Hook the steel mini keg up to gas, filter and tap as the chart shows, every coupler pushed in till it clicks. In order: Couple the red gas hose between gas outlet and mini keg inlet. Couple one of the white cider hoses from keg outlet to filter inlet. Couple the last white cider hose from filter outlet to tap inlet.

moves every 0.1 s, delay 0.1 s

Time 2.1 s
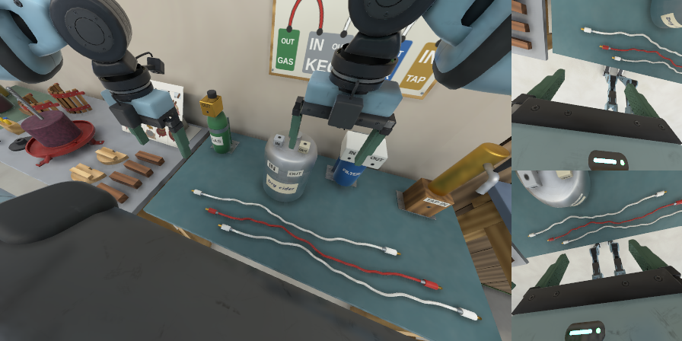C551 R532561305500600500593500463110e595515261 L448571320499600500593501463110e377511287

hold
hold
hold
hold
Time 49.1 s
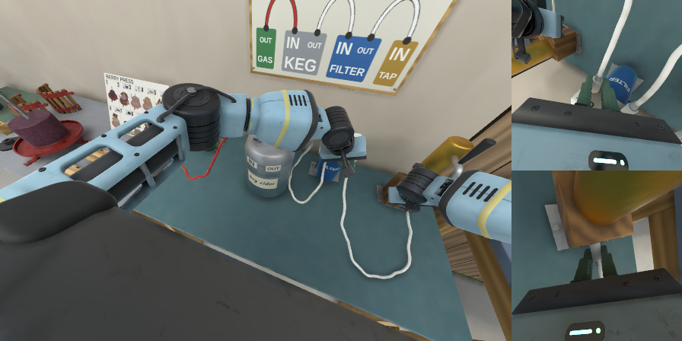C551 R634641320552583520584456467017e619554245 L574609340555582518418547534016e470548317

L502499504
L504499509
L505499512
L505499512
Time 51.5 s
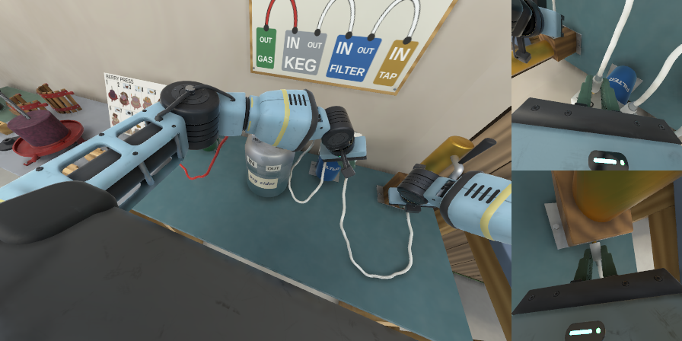C551 R634641320552583520584456467017e620554245 L574609340555582518418547534016e470547317

L505500510
L505499514
L505499513
L505498512
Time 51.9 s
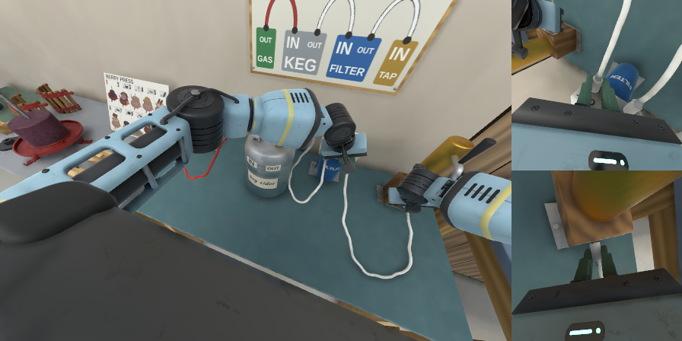C551 R634641320552583520584456467017e620554245 L575609344554582517418547533016e473549316

L506499514
L506498516
hold
hold
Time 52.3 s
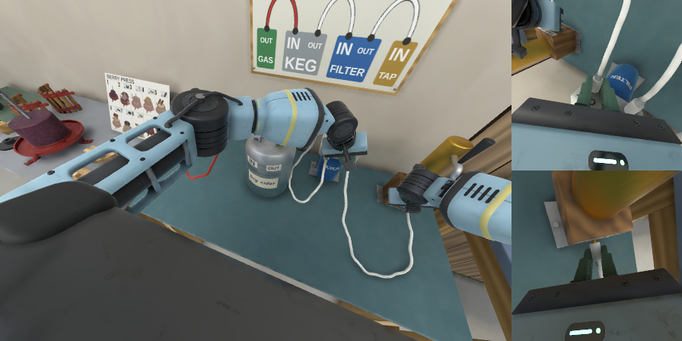C551 R634641320551583520584456467017e620554246 L576609345553584515418546533016e475550316

hold
L504499511
L501499507
L499499502
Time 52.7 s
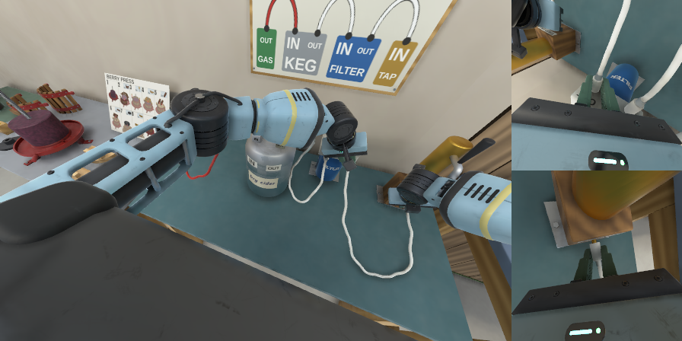C551 R634641320551584520584456467017e620554246 L576609344554583516418547533016e474550316

L498500498
L497500498e496494502
hold
hold
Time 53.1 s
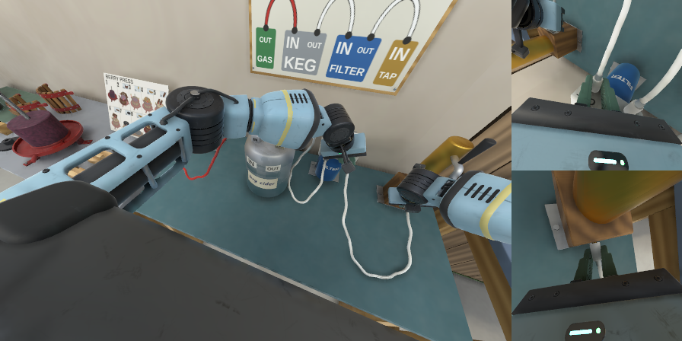C551 R634641320551583520584456467017e619554245 L575609344555581517419548533017e472549316

hold
R499499499500500500517 L497500498501501501517
hold
hold
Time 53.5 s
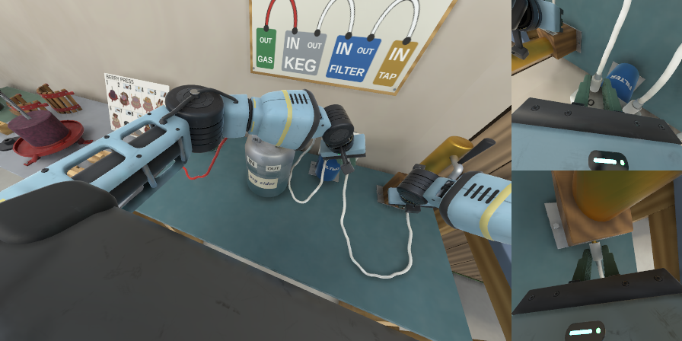C551 R634641320552583520584456467034e620554245 L575609344555582518419547534034e472549316

hold
L501500499
hold
R500500500
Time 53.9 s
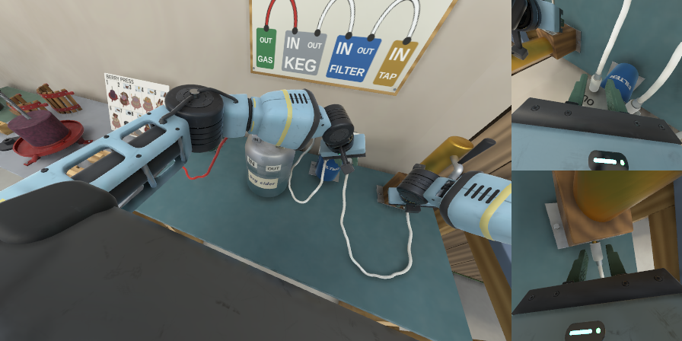C551 R634641320552583520584456467034e620554245 L575609343555582518419547534034e472549316

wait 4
L501500500
hold
hold
hold
L500500500500500500466
hold
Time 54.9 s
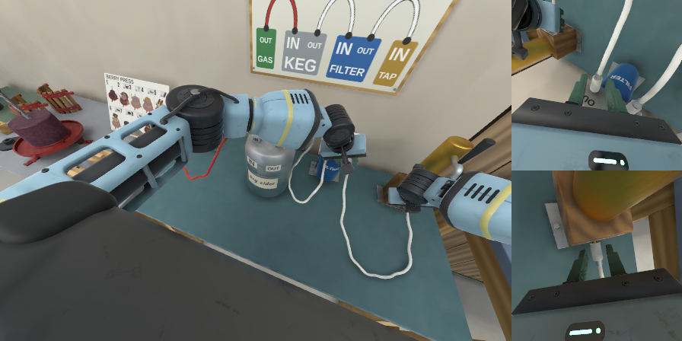C551 R634641320552583520584456467034e620554245 L575609343555582518419547534033e472549316

hold
hold
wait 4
L499500497
L498500494
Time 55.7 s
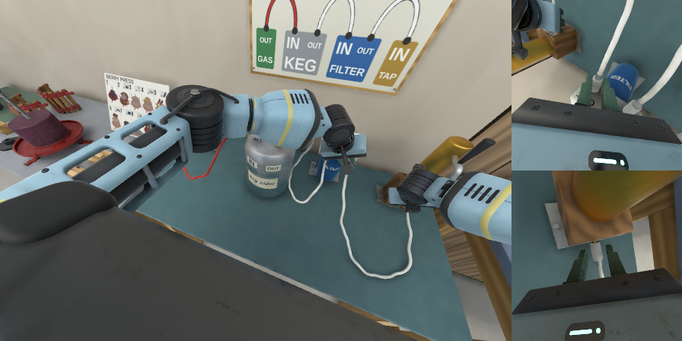C551 R634641320552583520584456467034e620554245 L575609343555582518419547534016e472549316

L497500494
L498500495
L500500500
L502500506
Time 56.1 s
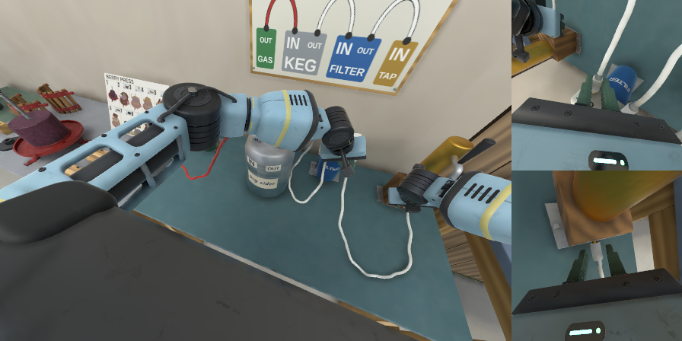C551 R634641320552583520584456467034e620554245 L574609341555582518419547534016e471548317

L504500509
L504500511
L505500511
L505500513
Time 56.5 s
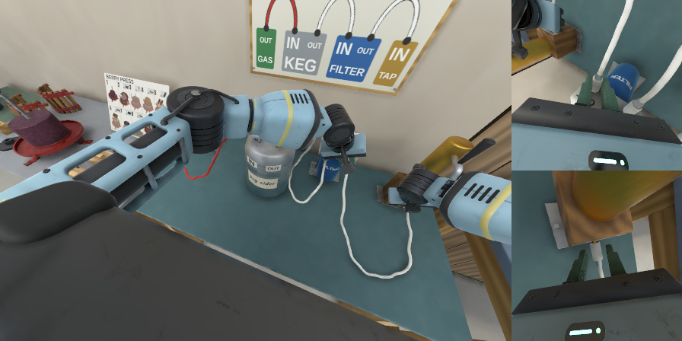C551 R634641320552583520584456467034e620554245 L576609344554582517418547534016e474550316

L506500515
L506501517
hold
L506501517
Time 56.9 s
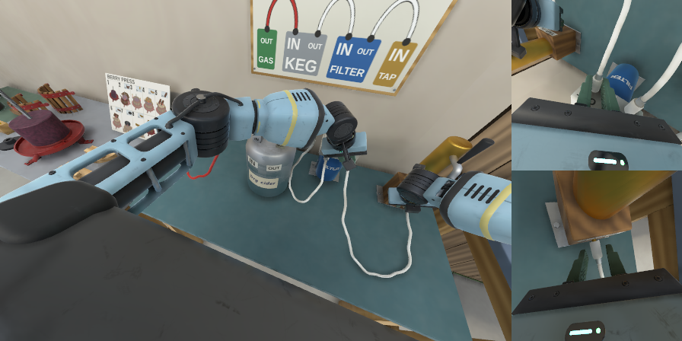C551 R634641320552583520584456467034e621554246 L576609345553583515418546533017e476551316

hold
hold
L505500512
L503500508
L501500503
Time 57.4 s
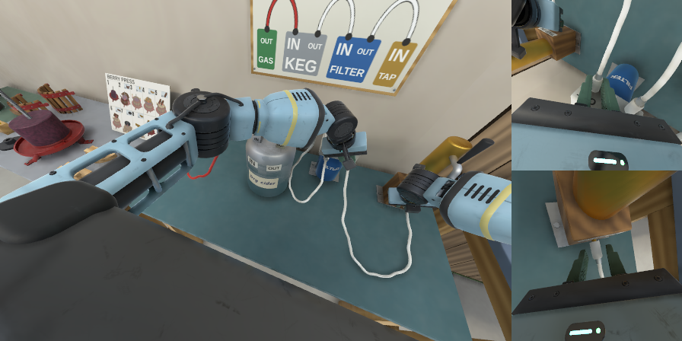C551 R634641320552583520584456467034e620554246 L576609345553583515418546533016e474550316

L499500500
L499500499503499499500
hold
hold
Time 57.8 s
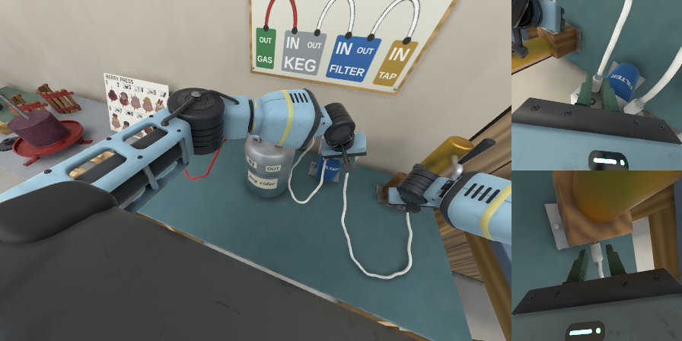C551 R634641320551583520584456467034e620554245 L575609344555582517418547533016e472550316

hold
L499500500
hold
L499500500
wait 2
L499500500501500500517
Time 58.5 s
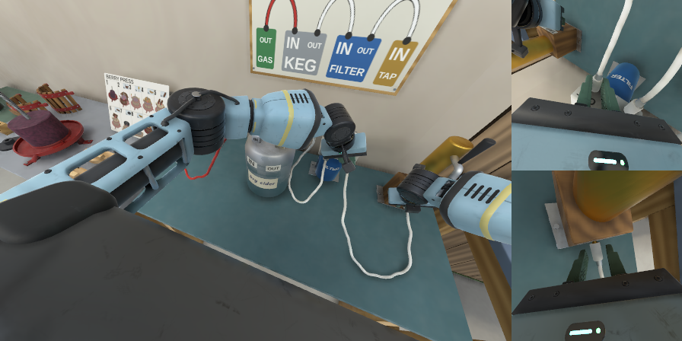C551 R634641320551583520584456467034e620554245 L575609344555582518418547533016e472550316

hold
hold
hold
hold
hold
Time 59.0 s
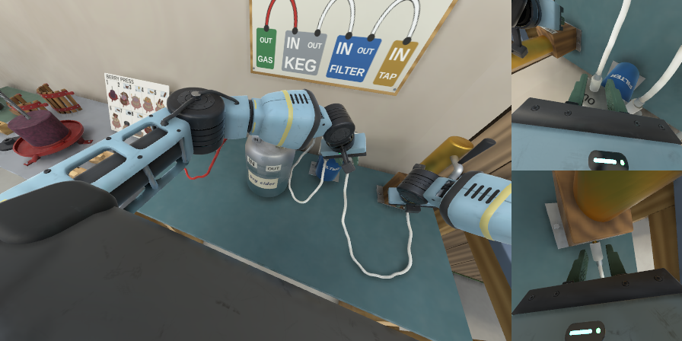C551 R634641320552583520584456467034e620554245 L575609344555582518418547533033e472550316

R500500500500500500466
hold
hold
hold
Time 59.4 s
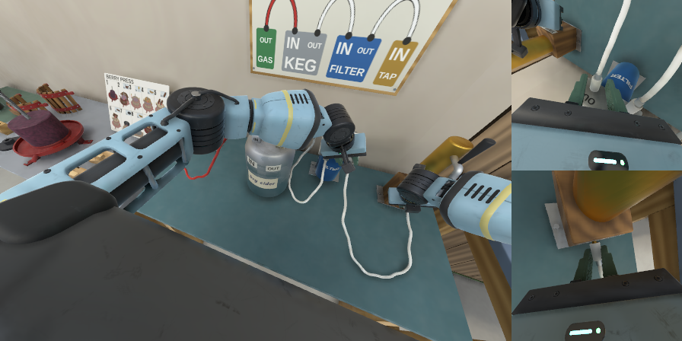C551 R634641320552583520584456467017e620554245 L575609344555582518418547533033e472550316

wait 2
R499500497
R498500494
R497500493 L500500500
R497500492
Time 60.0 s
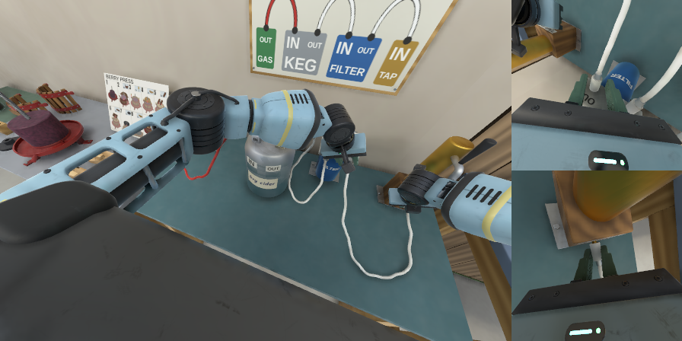C551 R633641319552583521584456467017e620553244 L575609344555582518418547533033e472550315

R498500495
R499500499
R501500504
R503500508e494499508
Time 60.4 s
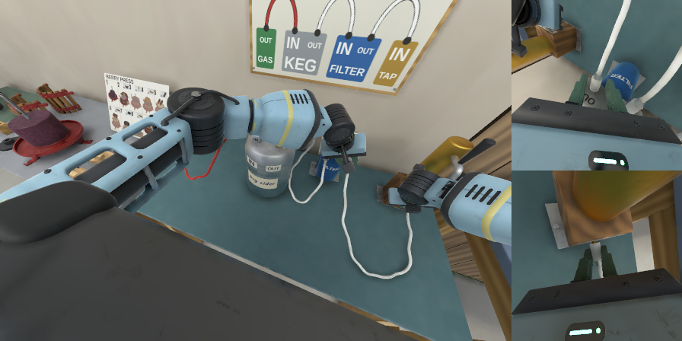C551 R634641320551583520584456467017e620554246 L575609344555582518418547533033e473550316

R505500511 Le501496500
R506500514
R507501515
R508501516
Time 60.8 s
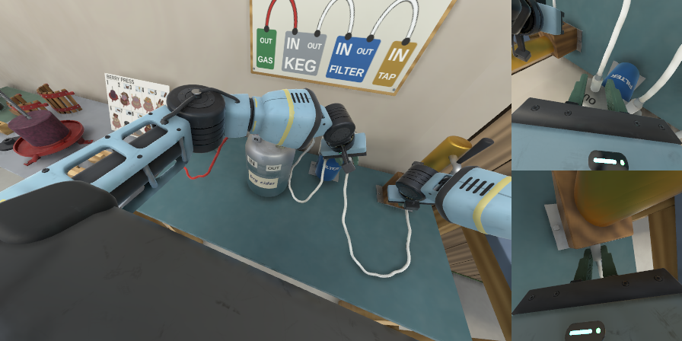C551 R634641322551584517584456468017e618554249 L576609345555582518418547534033e473549317

R508501517
hold
hold
hold
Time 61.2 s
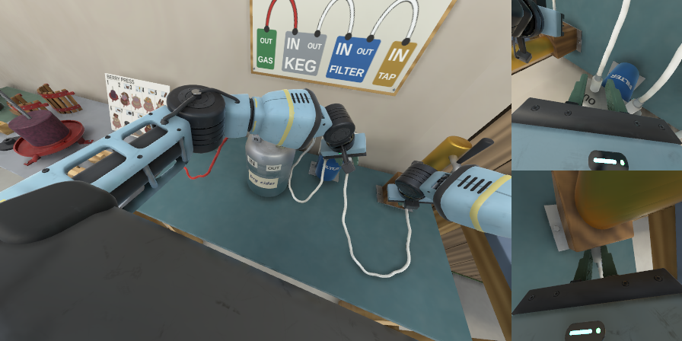C551 R635641322551584516584456468017e618554249 L575609345555582518418547534033e473549317

hold
R505500511
R503500507
R501500502
R499500499
R499500498
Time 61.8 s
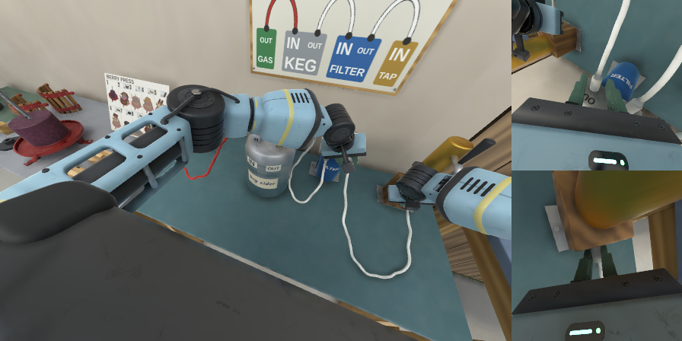C551 R634641321552584518584456467017e619554246 L575609344555582518418547533033e472549316

hold
hold
R499500499
R499500499
R500500500
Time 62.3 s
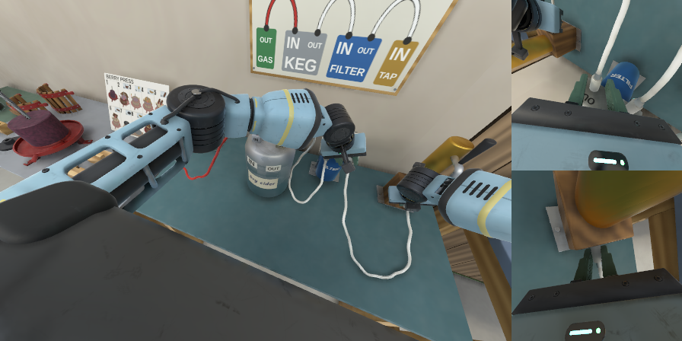C551 R634641321552583520584456468017e619554246 L575609344555582518418547533033e473549316

hold
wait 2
R500500499501500500517
hold
R500500500
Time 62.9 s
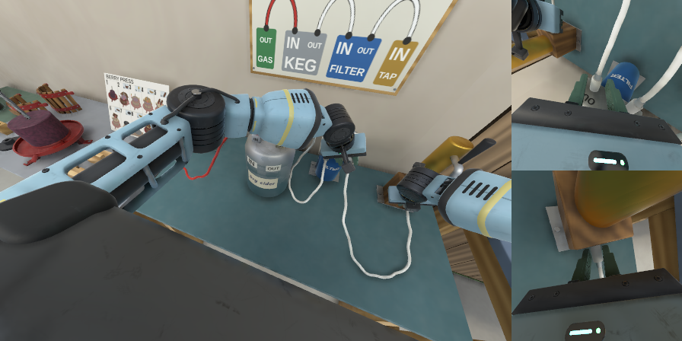C551 R634641321552583520584456467034e619554246 L575609344555582518418547533033e473549316

R500500501500500500500
hold
hold
hold
R497498497 L497495499
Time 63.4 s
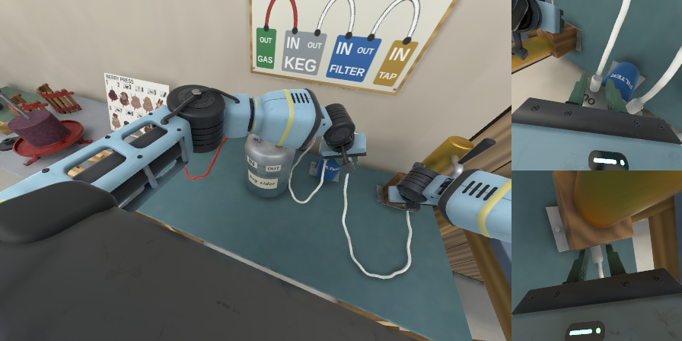C551 R634641321552583520584456467034e619554246 L575609344555582518418547533033e473549316

R495495493 L493489497501499501500
R492490488 L488480494501497501500
R488487483 L484474490501495502500
R484483480e509484489 L480469486502492503500
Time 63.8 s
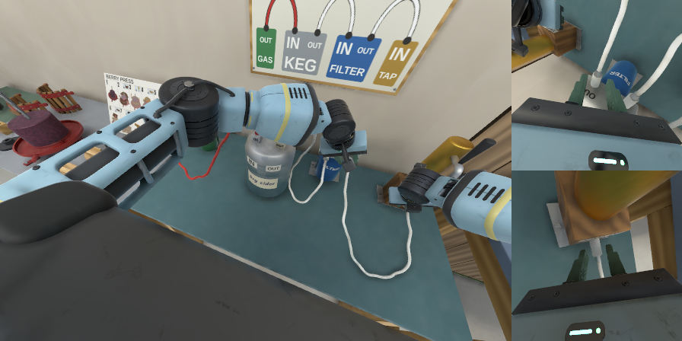C551 R631638317552583520584456467034e622551242 L572603342553582521417546531033e467542318

R482479480500501500500 L476467480502489503500
R481476481 L472470476501487502500
R480476482 L470474474501486501500
R480476483 L469477474500486500500e482472499
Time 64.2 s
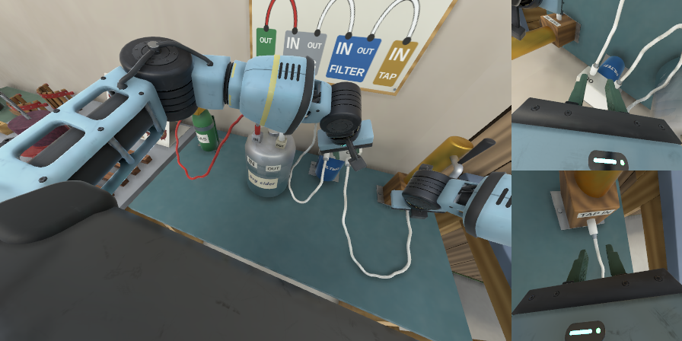C551 R623628309552583520583456466034e626544237 L561589333547583531412543518033e459528319

R481478484 L468480474499486499500e482474498
R484481486499500500500 L472483476499487498500
R487484489 L479485480499490498500
R491491491 L485491486499493499500
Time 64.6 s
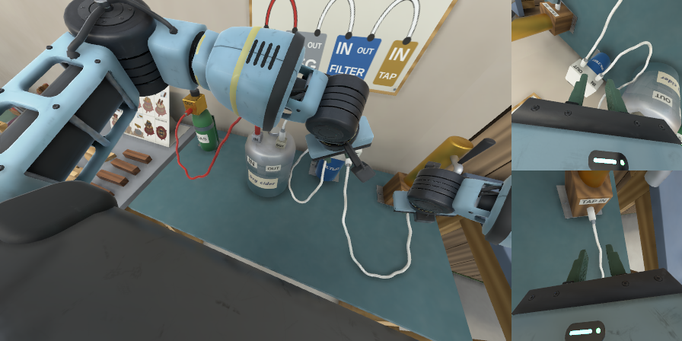C551 R616619303552583520584456467034e627539234 L549580322543582539411546500033e453519318

R495494496500500500500 L492494492499496499500
L497497497
hold
R500500500
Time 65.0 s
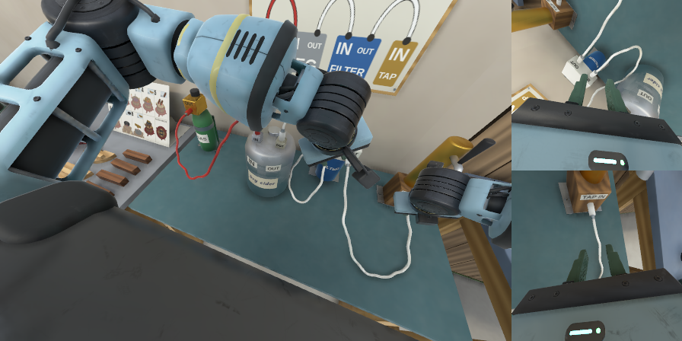C551 R614617301552583520584456467034e627539234 L546578319542582540412547495033e451518318

hold
hold
L500500500
hold
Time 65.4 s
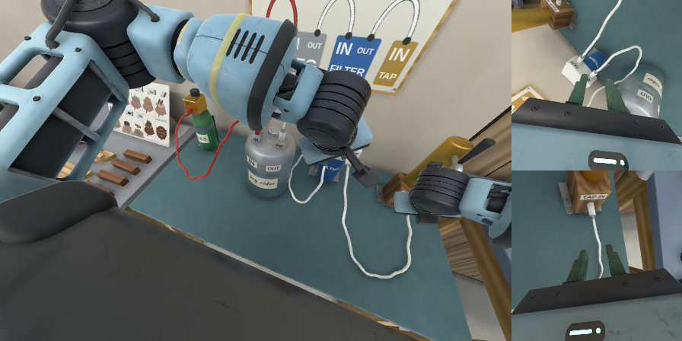C551 R614617301552583520584456467034e627539234 L546578319541582540412547495033e451518318

hold
hold
hold
hold
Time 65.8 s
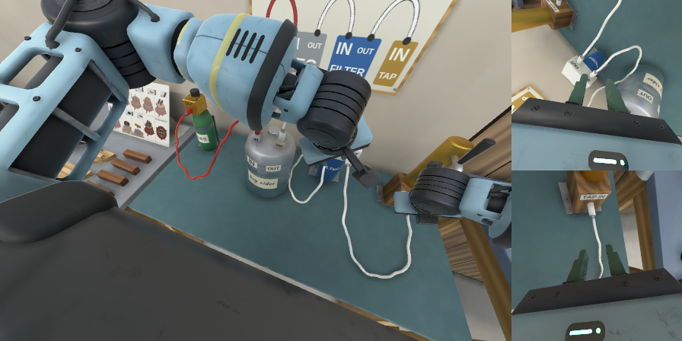C551 R614617301552583520584456467034e627539234 L546578319541582540412547495033e451518318

done
